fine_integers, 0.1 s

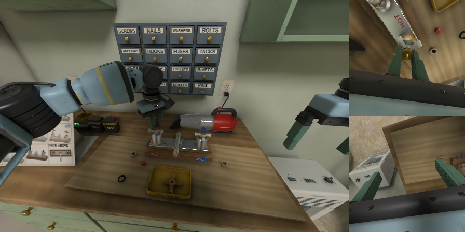R 425 -302 244, -1 0 -100, 0 100 0, 110. L 573 142 150, 0 1 -100, -71 70 1, 20. Base. Head 7 32. Camera 189 11 453, 84 11 -54, 12 -99 0
42466,-30178,24436,50,-31347,-17,11000,57297,14157,15030,-12091,28949,134,1962,0,0,0,1248,5669

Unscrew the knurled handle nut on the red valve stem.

42461,-30164,24432,61,-31359,-5,11000,57300,14148,15107,-18699,25114,110,50,1,-20,0,1257,5659
